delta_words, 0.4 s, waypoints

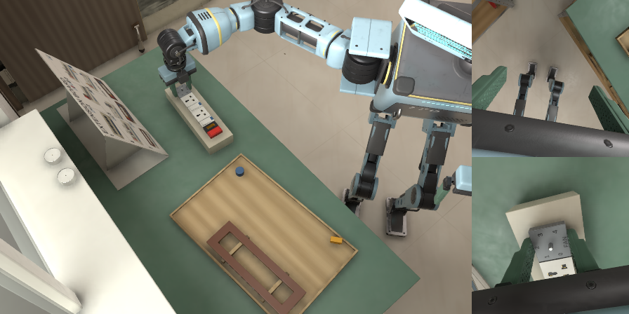R -232 1140 975, -1 100 2, 84 -1 55, 44. L 487 944 441, 0 100 0, -97 0 23, 110. Base. Camera 1204, -4 85 52, 100 4 0

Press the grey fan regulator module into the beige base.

R right 1 down 4 tipaway 0 open 17 L right 0 B500500500
